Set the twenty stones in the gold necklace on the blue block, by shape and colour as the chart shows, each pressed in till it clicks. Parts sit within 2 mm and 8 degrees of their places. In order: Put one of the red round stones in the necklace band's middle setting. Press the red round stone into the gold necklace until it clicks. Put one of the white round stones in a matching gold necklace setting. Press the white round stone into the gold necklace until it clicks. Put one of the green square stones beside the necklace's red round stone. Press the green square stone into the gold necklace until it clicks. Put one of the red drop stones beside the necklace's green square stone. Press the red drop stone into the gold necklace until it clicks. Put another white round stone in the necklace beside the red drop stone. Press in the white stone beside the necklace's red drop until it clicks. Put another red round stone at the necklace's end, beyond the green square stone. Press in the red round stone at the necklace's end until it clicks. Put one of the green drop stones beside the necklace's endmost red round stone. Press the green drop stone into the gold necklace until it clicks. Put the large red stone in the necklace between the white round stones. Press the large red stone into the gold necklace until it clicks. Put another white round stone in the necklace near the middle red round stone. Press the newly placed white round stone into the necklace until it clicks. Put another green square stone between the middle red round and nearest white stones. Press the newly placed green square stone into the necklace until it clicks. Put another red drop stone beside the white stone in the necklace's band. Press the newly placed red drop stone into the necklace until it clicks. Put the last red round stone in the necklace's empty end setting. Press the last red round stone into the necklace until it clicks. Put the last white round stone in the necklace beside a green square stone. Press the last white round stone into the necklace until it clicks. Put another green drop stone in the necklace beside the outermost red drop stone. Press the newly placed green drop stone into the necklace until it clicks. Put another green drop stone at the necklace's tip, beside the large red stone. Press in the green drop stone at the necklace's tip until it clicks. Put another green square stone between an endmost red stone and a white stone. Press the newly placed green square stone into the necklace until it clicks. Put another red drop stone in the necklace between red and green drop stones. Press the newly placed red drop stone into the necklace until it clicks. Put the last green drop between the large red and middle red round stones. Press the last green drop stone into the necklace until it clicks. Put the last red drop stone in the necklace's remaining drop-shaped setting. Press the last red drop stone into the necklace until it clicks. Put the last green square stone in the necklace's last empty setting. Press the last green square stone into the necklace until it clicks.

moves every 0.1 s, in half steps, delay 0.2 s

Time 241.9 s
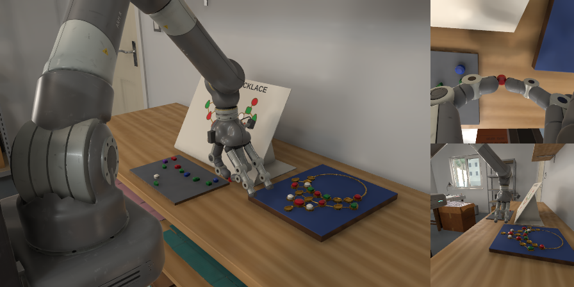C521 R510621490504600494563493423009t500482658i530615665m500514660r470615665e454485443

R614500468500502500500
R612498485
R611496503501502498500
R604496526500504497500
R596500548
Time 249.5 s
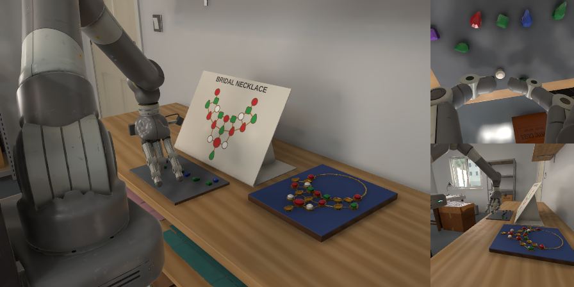C521 R452623514503600494543493410015t500479658i530625657m500518660r470622660e423493446

R500514500
R501508498
hold
hold
R500500500
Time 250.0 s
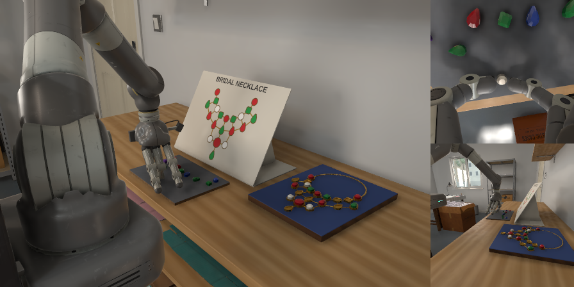C521 R451628514503600494543493410015t500479658i530625657m500518660r470622660e422495448

hold
Rt500503500m500496500r500503497
Rt500504500m500495500
Rt500504500m500495500
Rt500504500m500495500
Rt500500499i500499501m500498499r500503497
Ri500495504r500501499
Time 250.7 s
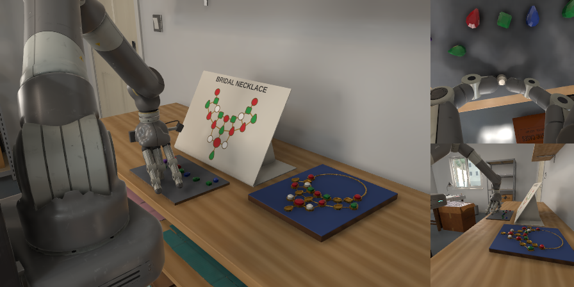C521 R451628514503600494543493410009t500482658i530625657m500515660r470621660e422495448

Ri500493506m500498498r500499500
R500496500t500502499i500493506m500497499r500499500
R500490500i500494505
R500480500r500502498
R504472498i500497502
R518472492
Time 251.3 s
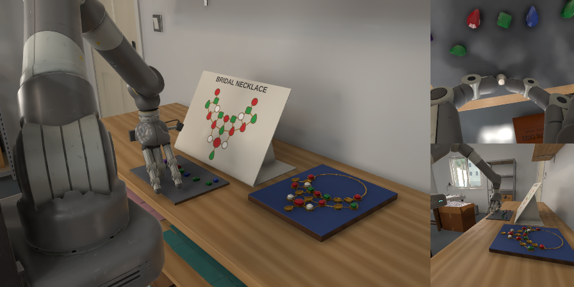C521 R451627515503600494543493410009t500482658i530617663m500514660r470615665e422495448

R537478481
R564488471499504502500
R586496463499506502500
R604498455500506500500
R612496451500504500500
